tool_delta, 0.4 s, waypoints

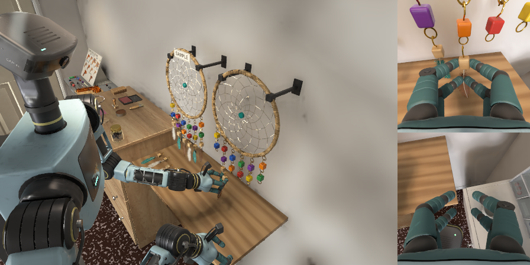R 63 712 420, 58 77 28, 43 0 -90, 29, tips 19 -22 131, 19 23 131, -19 22 131, -19 -22 131. L 95 742 764, 81 42 41, 45 -1 -89, 12, tips 19 15 130, 19 -13 130, -19 -8 129, -19 8 128. Base. Camera 874, 0 54 84, 100 1 0

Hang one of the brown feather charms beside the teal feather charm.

R500500500500500500501i500500500m500500500r500500500 L508501521500500500488t500486494i500524487m500508497r500491496 B500500500
